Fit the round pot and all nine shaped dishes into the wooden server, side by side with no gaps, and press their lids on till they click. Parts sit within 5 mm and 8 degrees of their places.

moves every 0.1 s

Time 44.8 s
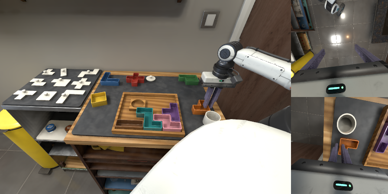C540 R573617367500600500400500505009e613554304 L382596195500600500501500400128e413515128 E452540

hold
hold
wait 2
R497489500500497500500e498502503
R493479501500492500500e497501506
R484477503500481500500e494497513
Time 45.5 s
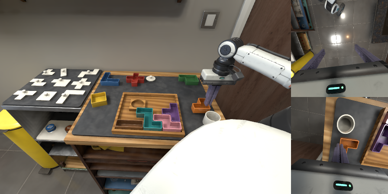C540 R572612368500600501400500500002e612555305 L382596195500600500501500400128e413515128 E452540

R476479505500470500500
R472484506500466499500
R471490505500465500500
R471494505500465500500
R471496505500465500500
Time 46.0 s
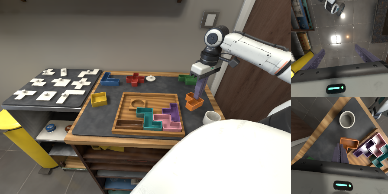C540 R557605370501600501420501440002e606550315 L382596195500600500501500400128e413515128 E452540

R471498505500465501500
R472499506500466501500
R472500505500466500500
R471500505500465500500
R471500505500465501500
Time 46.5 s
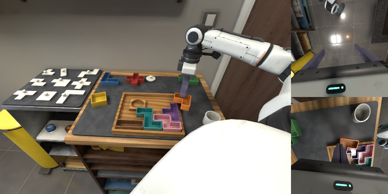C540 R541605373500600500475500403002e598545326 L382596195500600500501500400128e413515128 E452540

R472499505500465501500
R472499505501465500500
R471499506501465500500
R471500505500465500500
R472500505500465500500
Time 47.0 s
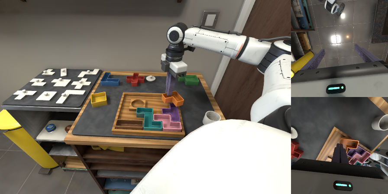C540 R523604376500600500548500412002e585541336 L382596195500600500501500400128e413515128 E452540

R472500505500465501500e478491513 Le500500500
R471501505500465501500
R471500506501465500500
R472503505500465500500
R472504505500466501500
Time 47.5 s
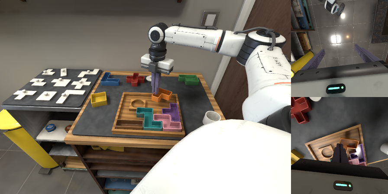C540 R509605379500600499589500455002e574538342 L382596195500600500501500400128e413515128 E452540

R474505505500468501500
R480506504501475500500
R487507502501484500500
R494504501500492500500
hold
